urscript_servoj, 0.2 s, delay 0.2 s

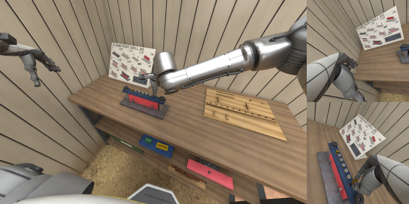R joints 107 32 -96 114 60 -61 94, 582 125 147, 0 0 -100, 92 40 0, 3, tips 16 36 134, 18 62 135, 7 48 68, -11 47 60. L joints -10 81 49 129 79 -102 46, 415 562 284, 0 0 -100, -94 -35 0, 104, tips 9 10 133, 25 -112 135, 6 -113 135, -11 -113 131. Torso joints 659. Base. Camera 134 23 511, 70 17 -69, 24 -97 0
servoj([1.8710, 0.5615, -1.6755, 1.9970, 1.0546, -1.0673, 1.6450]) # right
rq_move(248) # right
set_thumb([0.016, 0.036, 0.134]) # right
set_index([0.018, 0.062, 0.135]) # right
set_middle([0.007, 0.048, 0.068]) # right
set_ring([-0.011, 0.047, 0.060]) # right
servoj([-0.1805, 1.4203, 0.8633, 2.2590, 1.3742, -1.7758, 0.7957]) # left
rq_move(0) # left
set_thumb([0.009, 0.010, 0.133]) # left
set_index([0.025, -0.112, 0.135]) # left
set_middle([0.006, -0.113, 0.135]) # left
set_ring([-0.011, -0.113, 0.131]) # left
set_torso([0.659])
set_base([0.000, 0.000, 0.0000])

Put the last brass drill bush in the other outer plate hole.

servoj([1.8514, 0.5571, -1.6799, 1.9918, 1.0422, -1.0592, 1.6481]) # right
rq_move(255) # right
set_thumb([0.017, 0.047, 0.131]) # right
set_index([0.019, 0.051, 0.132]) # right
set_ring([-0.011, 0.046, 0.060]) # right
set_base([0.000, 0.000, 0.0001])
